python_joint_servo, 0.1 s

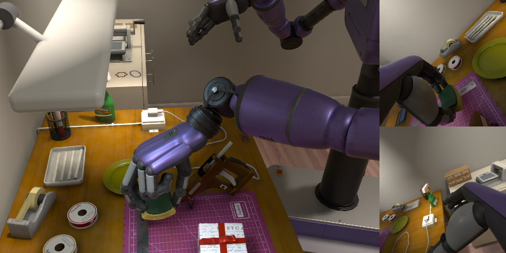R joints 34 26 -29 132 40 -75 82, 657 -20 281, 2 84 -55, 100 -7 -6, 168, tips 26 -18 216, 37 182 218, 7 183 219, -22 184 213, -49 181 180. L joints 56 83 -63 114 38 -68 62, 699 750 101, 1 22 -97, -92 -39 -10, 66, tips 26 -34 218, 42 -127 220, 11 -124 219, -17 -71 113, -37 -69 103. Torso joints 414. Camera 492 1449 841, 14 -81 -57, -98 -19 2
right.servo_j([0.596, 0.447, -0.498, 2.311, 0.703, -1.315, 1.437])
right.gripper.move(0.168)
right.move_thumb(0.026, -0.018, 0.216)
right.move_index(0.037, 0.182, 0.218)
right.move_middle(0.007, 0.183, 0.219)
right.move_ring(-0.022, 0.184, 0.213)
right.move_little(-0.049, 0.181, 0.180)
left.servo_j([0.983, 1.453, -1.103, 1.989, 0.660, -1.183, 1.084])
left.gripper.move(0.066)
left.move_thumb(0.026, -0.034, 0.218)
left.move_index(0.042, -0.127, 0.220)
left.move_middle(0.011, -0.124, 0.219)
left.move_ring(-0.017, -0.071, 0.113)
left.move_little(-0.037, -0.069, 0.103)
torso.move(0.414)

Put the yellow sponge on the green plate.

right.servo_j([0.596, 0.447, -0.497, 2.310, 0.707, -1.314, 1.436])
left.servo_j([1.011, 1.395, -1.083, 1.965, 0.668, -1.243, 1.054])
left.gripper.move(0.051)
left.move_thumb(0.026, -0.039, 0.218)
left.move_index(0.042, -0.124, 0.220)
left.move_middle(0.011, -0.121, 0.219)
left.move_ring(-0.017, -0.071, 0.112)
